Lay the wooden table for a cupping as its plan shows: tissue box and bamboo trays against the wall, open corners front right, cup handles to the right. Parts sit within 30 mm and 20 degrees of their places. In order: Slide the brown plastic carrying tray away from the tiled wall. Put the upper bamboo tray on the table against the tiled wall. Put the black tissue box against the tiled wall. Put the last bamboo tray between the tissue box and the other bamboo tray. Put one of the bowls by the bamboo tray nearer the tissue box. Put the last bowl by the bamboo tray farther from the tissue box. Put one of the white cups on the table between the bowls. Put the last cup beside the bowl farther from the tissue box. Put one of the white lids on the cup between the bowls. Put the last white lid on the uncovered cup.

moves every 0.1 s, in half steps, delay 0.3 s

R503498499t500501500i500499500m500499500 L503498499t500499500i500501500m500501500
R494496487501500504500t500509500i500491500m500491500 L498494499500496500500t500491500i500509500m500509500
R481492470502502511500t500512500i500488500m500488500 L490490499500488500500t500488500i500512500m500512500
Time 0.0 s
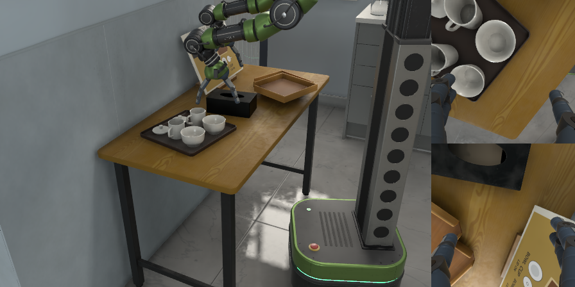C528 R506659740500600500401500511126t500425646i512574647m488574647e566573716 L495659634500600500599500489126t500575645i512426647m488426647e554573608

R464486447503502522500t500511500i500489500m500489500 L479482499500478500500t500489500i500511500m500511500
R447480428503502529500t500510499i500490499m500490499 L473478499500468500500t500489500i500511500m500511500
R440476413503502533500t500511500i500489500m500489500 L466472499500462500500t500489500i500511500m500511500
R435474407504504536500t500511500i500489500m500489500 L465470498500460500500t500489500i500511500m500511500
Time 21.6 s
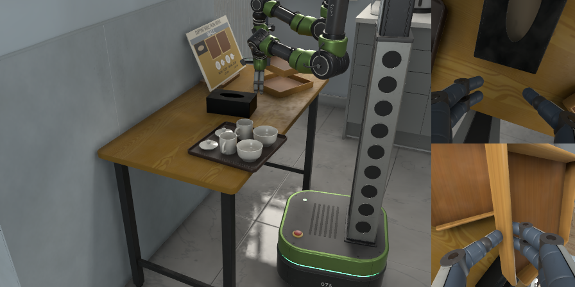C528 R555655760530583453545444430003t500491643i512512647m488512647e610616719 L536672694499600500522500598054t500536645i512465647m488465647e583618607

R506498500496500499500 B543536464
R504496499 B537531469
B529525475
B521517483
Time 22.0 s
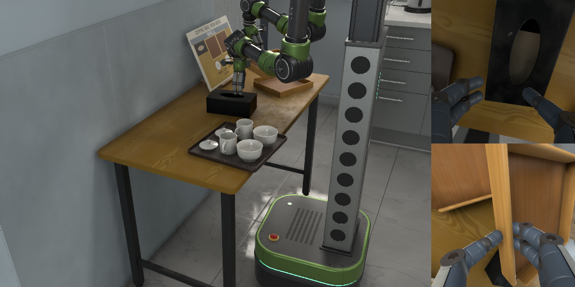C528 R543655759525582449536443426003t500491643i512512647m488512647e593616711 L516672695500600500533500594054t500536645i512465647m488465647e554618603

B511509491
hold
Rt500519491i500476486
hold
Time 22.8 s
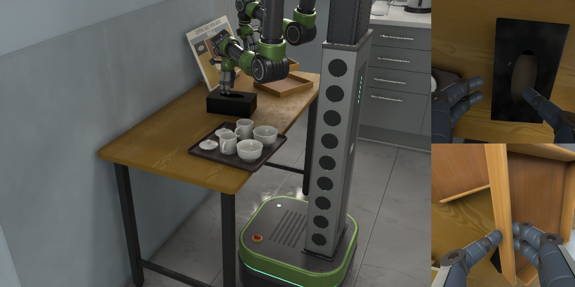C528 R539655759522582448532443424003t500491644i512511646m488511647e585616709 L508672696499600500538500592054t500536645i512465647m488465647e540618602

hold
hold
hold
hold
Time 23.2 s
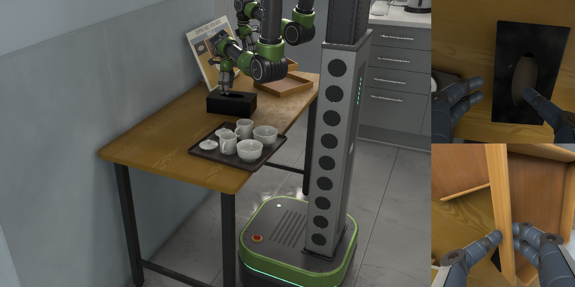C528 R538655759522582448532443424003t500491644i512511646m488511647e585616709 L507672696500600500538500592054t500536645i512465647m488465647e539618602

L501504498
L501528498
L501554496
Rt500518492i500476486 L501566496
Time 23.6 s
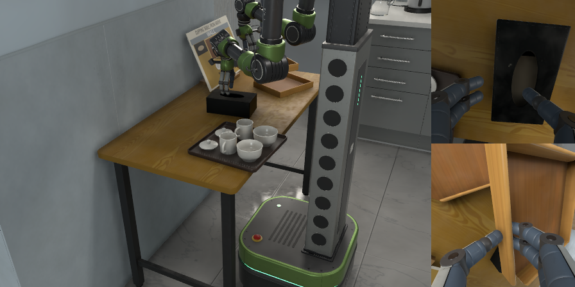C528 R538655759522582448532443424003t500491644i512511646m488511647e585616709 L508672696500600500538500592054t500536645i512465647m488465647e539618602

L501562496t500496500i500504500m500504500
L501542498t500488500i500512500m500512500
L501524498i500512500m500512500
L501510498t500488500i500513500m500513500
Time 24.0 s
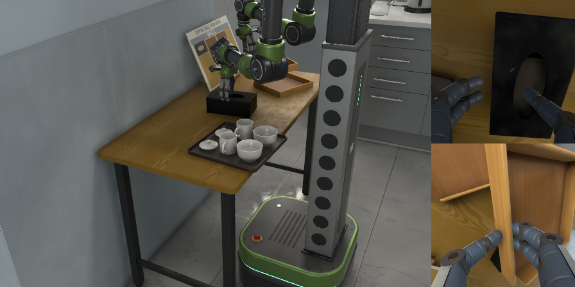C528 R538655759522582448532443424003t500491644i512511646m488511647e585616709 L508682696500600500538500592053t500536645i512465647m488465647e539617603

L501506498t500488500i500513500m500513500
L501504498t500497500i500501499m500501499
L503506499t500498498i500502498m500501498
Lt500494497i500503498m500503498
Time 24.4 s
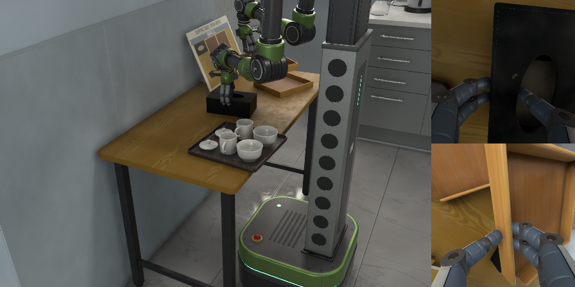C528 R538655758522582448532443424003t500491644i512511646m488511647e585616709 L508686696500600500538500592028t500523646i512478647m488478647e539617603

L501504498t500493497i500505498m500505498
hold
L501496498t500493498i500506499m500506499
L501484496
